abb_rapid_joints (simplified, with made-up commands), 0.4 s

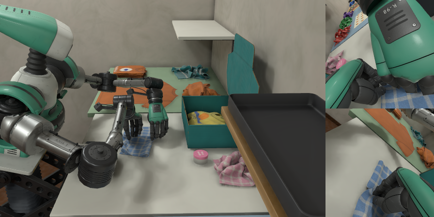R joints 84 26 -79 117 70 -63 2, 386 107 816, 5 0 -100, 8 100 1, 0, tips 16 37 125, 22 51 126, 4 49 126, -13 47 122, -28 49 109. L joints 67 50 -52 109 91 -73 -33, 488 98 816, -2 -1 -100, -15 99 -1, 0, tips 15 -42 123, 23 -53 126, 5 -42 122, -13 -47 122, -28 -49 109. Torso joints 147. Base. Camera 502 -1009 1418, 2 92 -40, 100 -2 0
T_ROB_R: MoveAbsJ [84.3,25.7,-78.5,116.7,70.4,-62.7,2.1], v10, fine, tool0;
T_ROB_R: g_MoveTo 0.0;
T_ROB_R: Set_thumb [15.6,37.3,124.8];
T_ROB_R: Set_index [21.8,51.1,125.9];
T_ROB_R: Set_middle [3.8,49.1,126.4];
T_ROB_R: Set_ring [-12.9,47.1,122.0];
T_ROB_R: Set_little [-27.9,49.4,109.1];
T_ROB_L: MoveAbsJ [67.5,49.5,-52.4,108.6,90.7,-72.7,-32.8], v10, fine, tool0;
T_ROB_L: g_MoveTo 0.0;
T_ROB_L: Set_thumb [15.3,-42.0,123.0];
T_ROB_L: Set_index [22.6,-53.4,126.1];
T_ROB_L: Set_middle [4.9,-41.6,122.4];
T_ROB_L: Set_ring [-12.8,-46.6,121.8];
T_ROB_L: Set_little [-27.8,-49.3,109.4];
Set_torso [146.7];
Set_base [0.0,0.0,0.0];

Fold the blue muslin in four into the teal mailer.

T_ROB_R: MoveAbsJ [86.7,25.7,-78.0,117.1,72.8,-63.7,2.9], v40, fine, tool0;
T_ROB_R: Set_thumb [20.7,77.4,103.5];
T_ROB_R: Set_index [18.3,28.5,114.8];
T_ROB_R: Set_middle [5.3,35.4,118.5];
T_ROB_R: Set_ring [-12.9,47.0,122.0];
T_ROB_R: Set_little [-27.8,49.5,109.1];
T_ROB_L: MoveAbsJ [69.2,49.5,-51.5,109.2,91.7,-74.6,-31.4], v50, fine, tool0;
T_ROB_L: Set_thumb [20.1,-75.6,104.0];
T_ROB_L: Set_index [18.6,-30.4,114.6];
T_ROB_L: Set_middle [5.7,-35.9,118.3];
T_ROB_L: Set_ring [-12.8,-46.5,121.8];
T_ROB_L: Set_little [-27.8,-49.2,109.4];
Set_base [0.1,-0.1,0.0];
